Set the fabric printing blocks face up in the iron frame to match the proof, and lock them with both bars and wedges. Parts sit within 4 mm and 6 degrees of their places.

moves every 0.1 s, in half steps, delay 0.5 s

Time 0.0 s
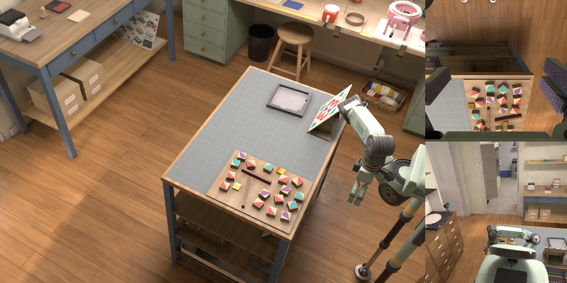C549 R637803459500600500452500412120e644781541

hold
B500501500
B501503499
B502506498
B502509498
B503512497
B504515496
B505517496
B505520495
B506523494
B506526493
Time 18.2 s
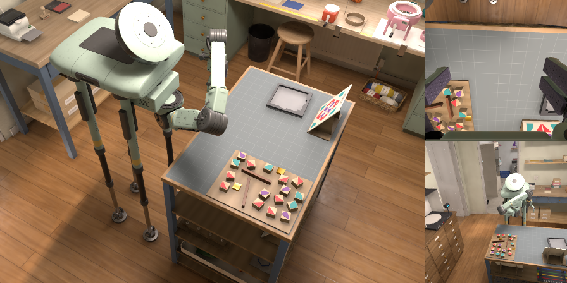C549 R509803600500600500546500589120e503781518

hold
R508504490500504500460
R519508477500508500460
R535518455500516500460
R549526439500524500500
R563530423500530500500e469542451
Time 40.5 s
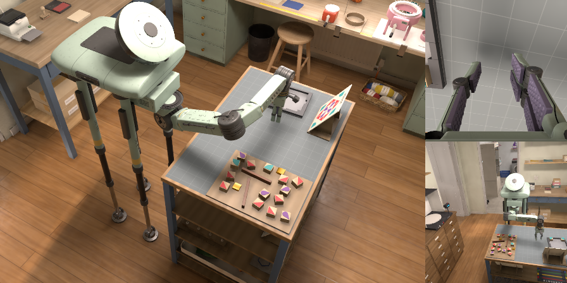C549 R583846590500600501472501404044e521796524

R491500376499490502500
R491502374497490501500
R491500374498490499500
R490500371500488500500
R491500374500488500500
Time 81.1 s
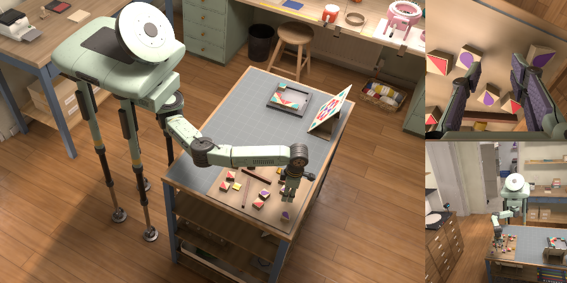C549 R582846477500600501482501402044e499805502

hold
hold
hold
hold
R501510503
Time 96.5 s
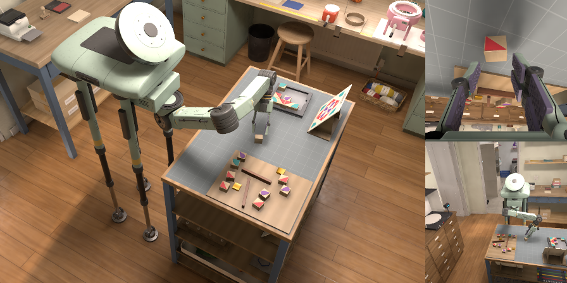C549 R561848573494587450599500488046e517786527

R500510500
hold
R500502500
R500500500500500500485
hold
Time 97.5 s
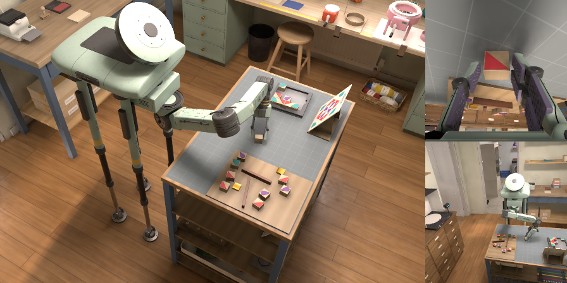C549 R561856573496587450600500492043e518789526

hold
R500492500
R500480500
R500458500
R502446501
R503452503504502499500
R506472508511506498500
R513486517522512497500
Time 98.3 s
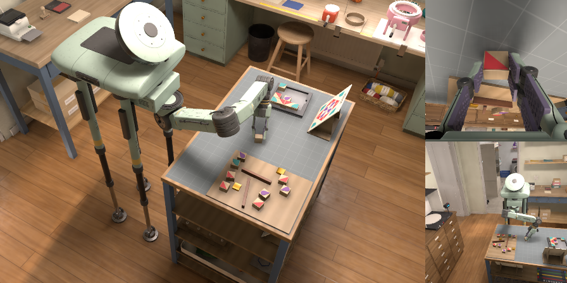C549 R561855573496587450600500492035e518789526

R520494526531518496500
R525498532539522492500
R525498537544524490500
R527500537546526489500
R527502539546526484500
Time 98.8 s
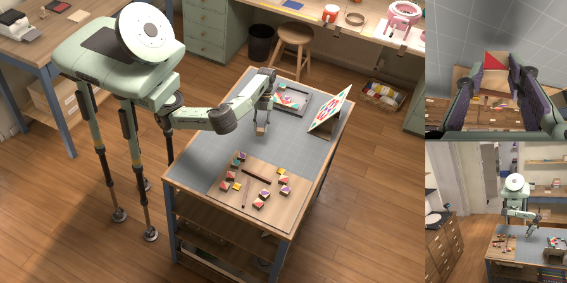C549 R562844575495591459599500487035e515785525

R525502538545526482500
R525500538545526480500
R525500538543526479500
R522504540542526477500
R521510541541526474500
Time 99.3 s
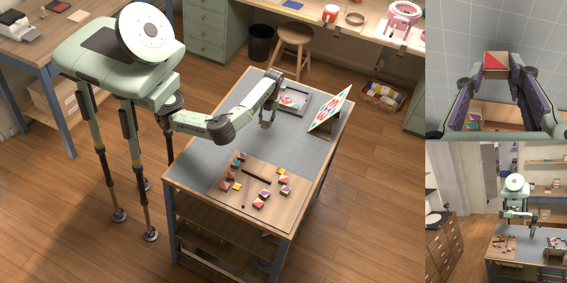C549 R569844583498600494594500467035e513792519

R522516540540524472500
R524530540539526469500
R521542541537526468500
R518548540532522471500
R513546534526518473500e489558483
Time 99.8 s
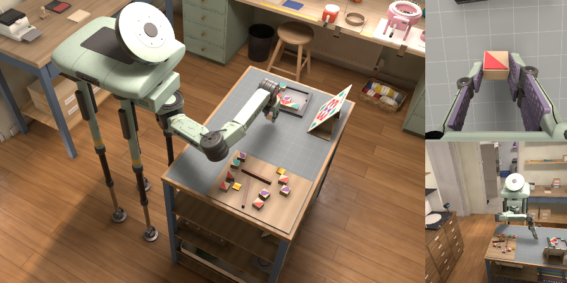C549 R575844594520593531584500445035e507803508

R510536525520514479500e498556493
R505522517511508487500
R501510509504504495500
hold
hold
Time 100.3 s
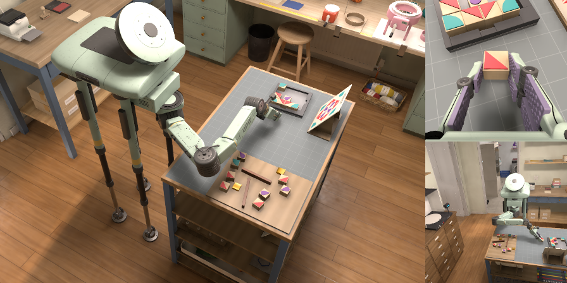C549 R582855606554567551568500427035e500821498

hold
R500502500500500500510
hold
hold
hold
hold
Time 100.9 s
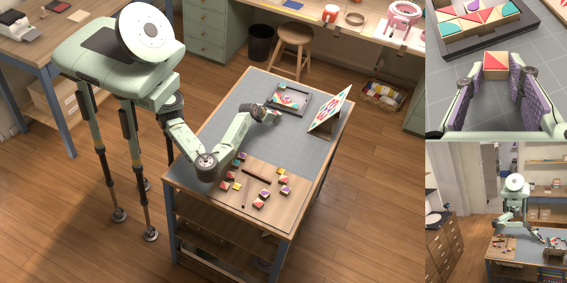C549 R582858608560561552565501424035e500826498

hold
R500492500497500503500
R500480500493500508500
R502464501486500516500
R504452501479500524500
R503456503472502532500
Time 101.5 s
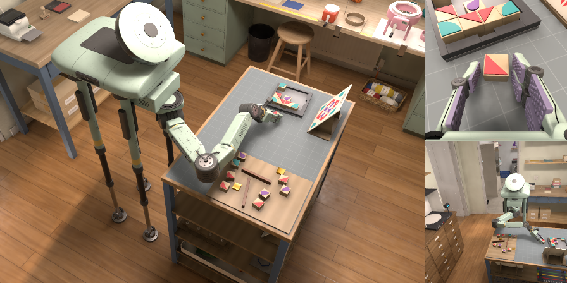C549 R582858608560561552565501424046e500826498

R502470505468502535500
R504486506470502538500
R505492504470502538500e563464575
R505496504468500537500e568488577
R505500504468500537500
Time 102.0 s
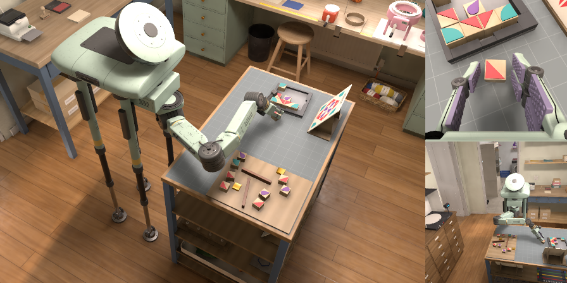C549 R583850608550575543565500424046e505814503

R505502504472502532500
R503500503475502527500
R501502503482502521500
R501506503489500513500
R502506501
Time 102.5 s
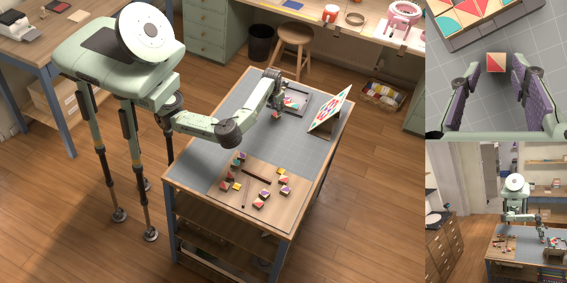C549 R584846609516598514564501423046e524799526

hold
hold
hold
R500512500
R500526500
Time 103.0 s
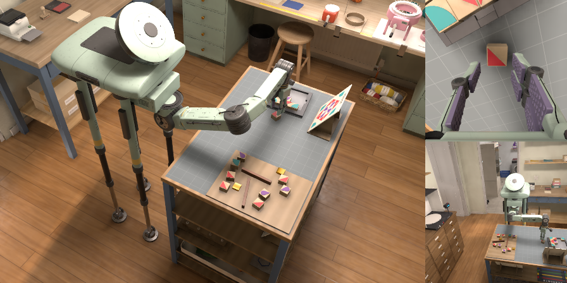C549 R584847610499600500563501422046e530797538

R501536498
R500536500
R500528500
R500520500
R500512500
R500506500
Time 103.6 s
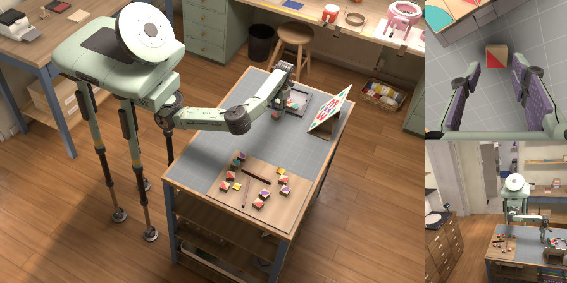C549 R585851610500600500563500422046e531799537

hold
hold
R500500500500500500485
hold
hold
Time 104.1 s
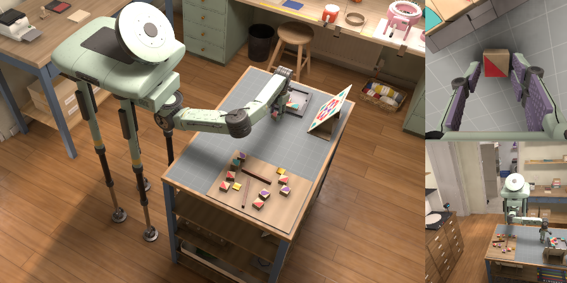C549 R585857610500600500563500422046e531801537

hold
hold
hold
hold
hold
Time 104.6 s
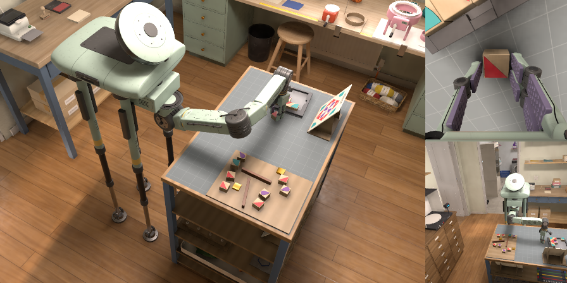C549 R585857610500600500563500422036e531801537

R501490503500494500500
R501478504500484500500
R500458511500468500500
R503448516500454500500
R504454518498442499500
R506472519498436499500
R505488521500432500500
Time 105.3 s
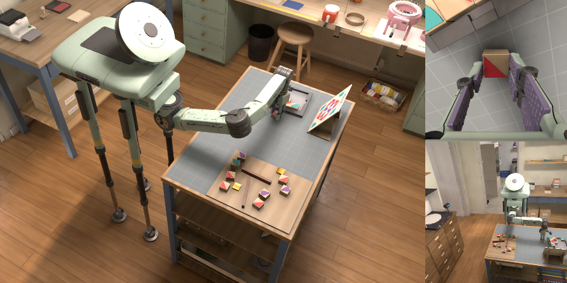C549 R585856610500600501565500424035e531801537

R505496521500432500500
R505500523500432500500
R505500521500432500500
R503500522500430500500
R503500520500430500500
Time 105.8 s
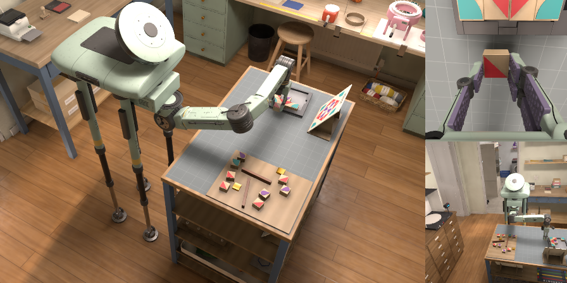C549 R586845615500600500596500471035e534800543

R505500521500430500500
R505500521503432499500
R503500522501432498500
R503500520500432500500
R504502518500438500500
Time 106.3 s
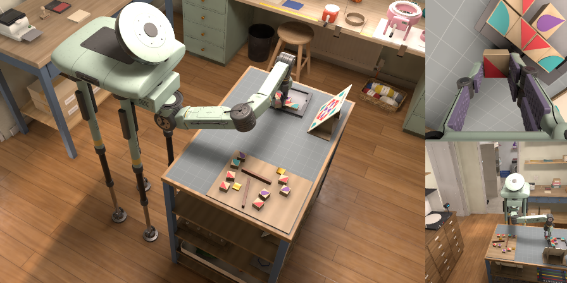C549 R587845621500600500594500535035e537803548

R505502517500448500500
R502500511500462500500
R502498507500478500500
R501500503500490500500
R500500500500496500500
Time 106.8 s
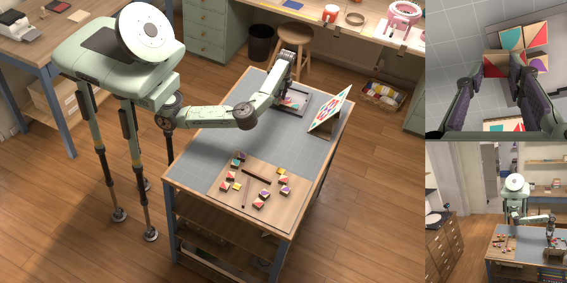C549 R588845627500600500556500583035e540806553

R500500500
hold
hold
B500504499
B499510498
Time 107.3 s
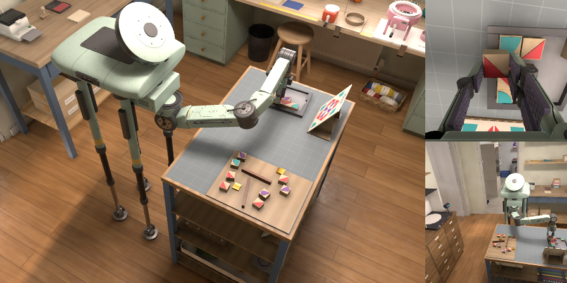C549 R589845628500600500537500593035e541807555

B499518498
B499525497
B499531496
B498535495
B498538495
B498538495
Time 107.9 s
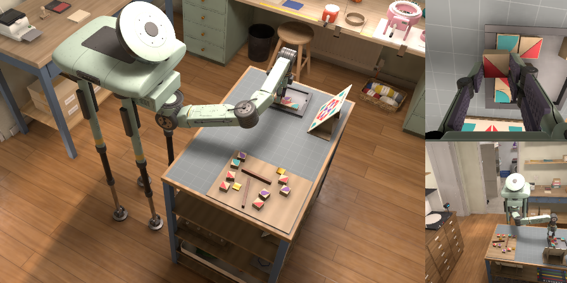C549 R590845631500600500538500593035e542807558

B499539494
B499537494
B498534495
B498529496
B499524497
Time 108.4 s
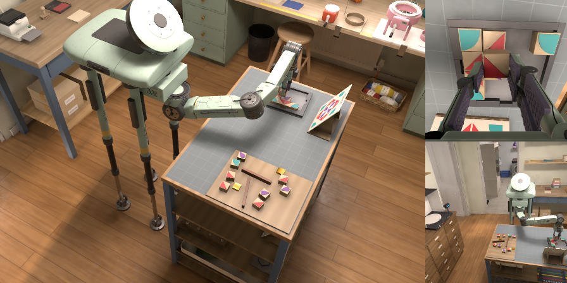C549 R598845644500600500539500592035e548807570

B499518498
B500511499
hold
hold
hold
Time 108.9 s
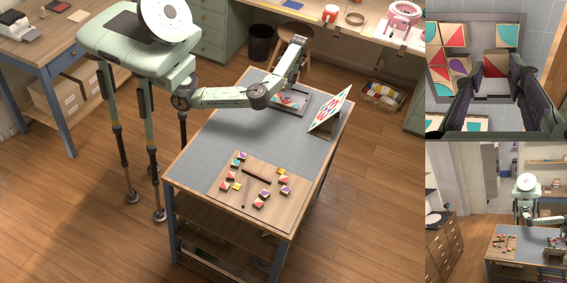C549 R608845658500600500541500591035e557807586

hold
hold
hold
R499510497
R498520495
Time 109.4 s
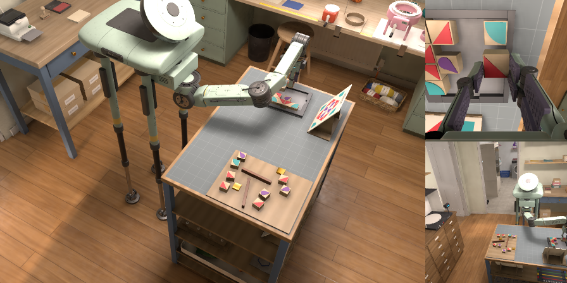C549 R609845659500600500541500591035e558807589

R499528496
R500532500
R499530502
R499524502
R502516501
R502510501500500500510
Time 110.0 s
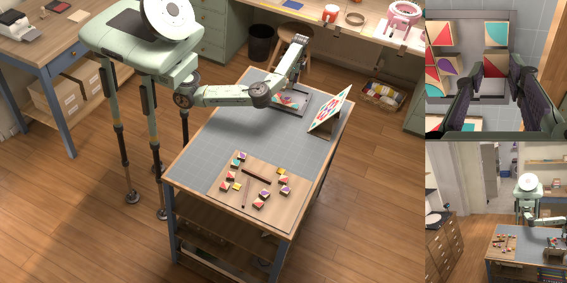C549 R609848659500600500541500591035e558809587

R499506502500500500504
R499502502
hold
hold
hold
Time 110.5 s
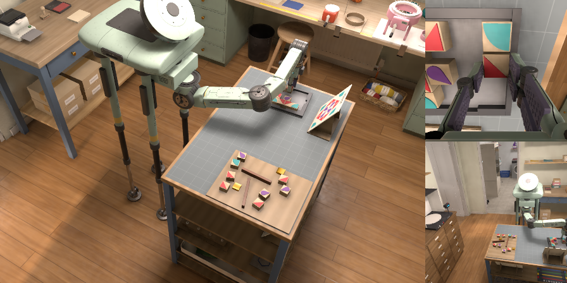C549 R609854659500600500541500591035e558811586

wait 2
R500492500
R500484500
R500470500
R499460497
R493466489500504500500
R485478476500510500504
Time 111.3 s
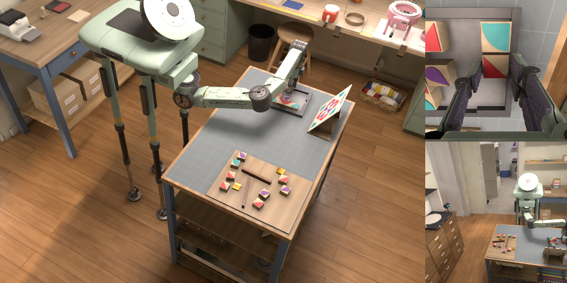C549 R609855659500600500541500591040e558812586

R471490450500518500500
R458496426500526500500
R448500407500532500500
R440500398499536502500
R436500393499538502500e429490401
